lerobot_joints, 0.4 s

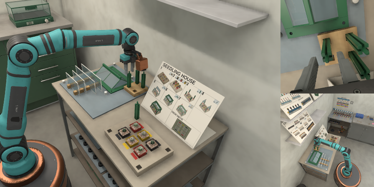R joints 17 14 83 0 82 79, 773 -211 155, 0 0 -100, 99 -10 0, 37. Base. Camera -61 -1062 865, 60 54 -60, 69 -72 4
{"j1.pos": 16.5, "j2.pos": 14.1, "j3.pos": 83.1, "j4.pos": 0.1, "j5.pos": 82.4, "j6.pos": 79.4, "grip.pos": 33, "forward.pos": 0.0, "left.pos": 0.0, "turn_left.pos": 0.0}

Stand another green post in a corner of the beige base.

{"j1.pos": 16.5, "j2.pos": 14.3, "j3.pos": 85.8, "j4.pos": -0.2, "j5.pos": 79.6, "j6.pos": 79.5, "grip.pos": 33, "forward.pos": 0.0, "left.pos": 0.0, "turn_left.pos": 0.0}
